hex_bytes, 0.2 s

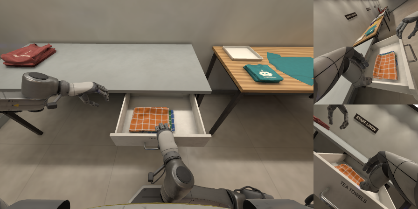R 15 531 265, -11 80 59, -15 -60 79, 37, tips 14 24 134, 25 77 135, 7 77 135, -11 78 131. L -278 436 399, 24 96 14, -82 28 -51, 37, tips 14 -24 135, 25 -77 136, 7 -77 135, -12 -77 131. Base. Head 0 49. Camera 1364, 0 75 66, 100 0 0

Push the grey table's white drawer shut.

83E5F782072A7738C1A5E8008008008008008008008008008008008007DE8437E582A7E97B6A40800800800800800800800800800800800800800800800800800
